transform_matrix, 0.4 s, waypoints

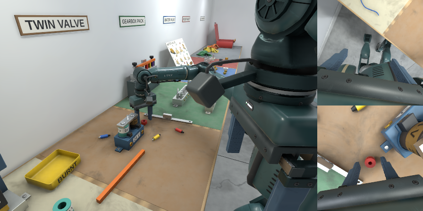R 462 -388 29, -1 0 -100, 80 60 -1, 52. L 256 133 258, 0 0 -100, 0 -100 0, 110. Base. Camera 377 313 453, 2 -89 -45, -100 -3 0
right matrix: -0.595 0.803 -0.007 0.462 0.803 0.595 -0.002 -0.388 0.002 -0.007 -1.000 0.029; gripper: 0.052
left matrix: 1.000 0.002 0.001 0.256 0.002 -1.000 -0.002 0.133 0.001 0.002 -1.000 0.258; gripper: 0.110
base: 0.000 0.000 0.000

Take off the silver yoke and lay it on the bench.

right matrix: -0.214 0.977 -0.006 0.466 0.977 0.214 -0.005 -0.379 -0.004 -0.006 -1.000 0.123
left matrix: 1.000 0.002 0.002 0.256 0.002 -1.000 -0.002 0.133 0.002 0.002 -1.000 0.258
